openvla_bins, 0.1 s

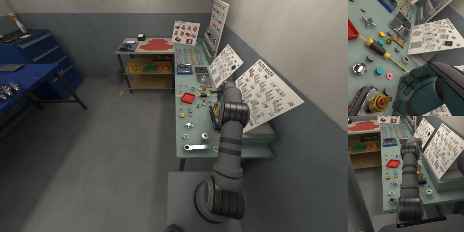R 330 -126 857, 5 64 76, 30 -74 60, 17, tips 12 24 104, 20 55 106, 6 54 105. Base. Head 0 50. Camera 1516, 0 -64 -77

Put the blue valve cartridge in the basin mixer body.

119 126 132 128 127 128 67 128 128 128 128 128 128 128 128 128 128 128 128 128 128
